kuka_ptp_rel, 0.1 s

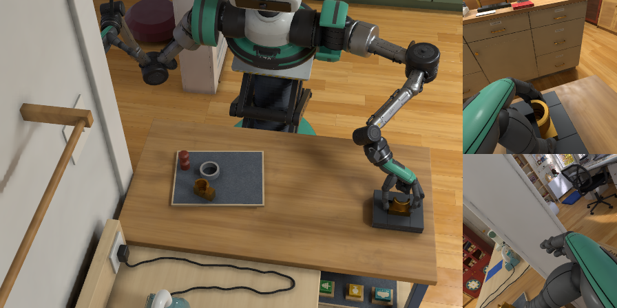R joints 28 35 58 133 78 -88 69, 443 -389 266, 60 76 -25, 79 -61 3, 96, tips 15 -12 123, 21 106 124, 4 106 125, -13 107 122, -28 104 102. L joints 123 69 -108 99 45 -88 135, 630 472 52, 50 9 -86, 6 -100 -7, 53, tips 15 -11 125, 24 -76 125, 6 -83 126, -10 -43 56, -22 -42 51. Torso joints 110. Base. Camera 1692 277 1434, -63 -17 -76, -23 97 -3

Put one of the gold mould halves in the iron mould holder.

L: GRIP(58.3)
L: SET_thumb({thumb_x 0.0, thumb_y 1.6, thumb_z 0.0})
L: SET_index({index_x 0.0, index_y -1.2, index_z -0.1})
